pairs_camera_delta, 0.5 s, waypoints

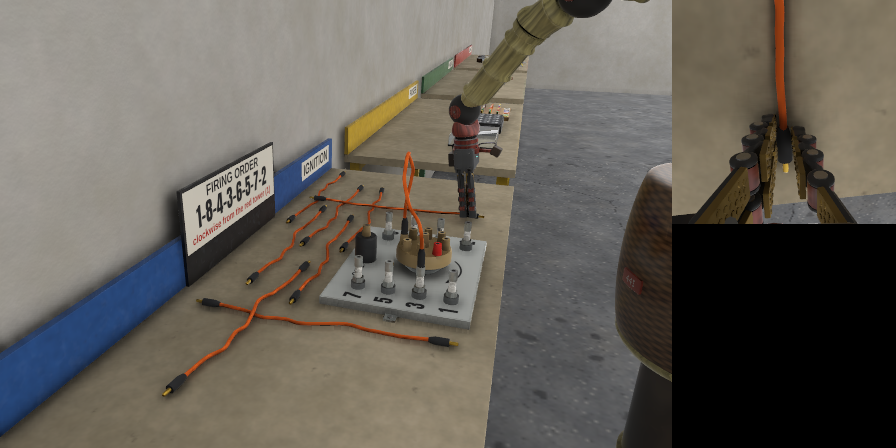R 370 -40 1557, 12 94 32, 40 -34 85, 13. Base. Camera 572, 1 -93 -37

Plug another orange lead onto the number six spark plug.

position x=-5 y=-158 z=-76 rotation rx=-3.2 ry=-1.0 rz=+28.3 grip=-13
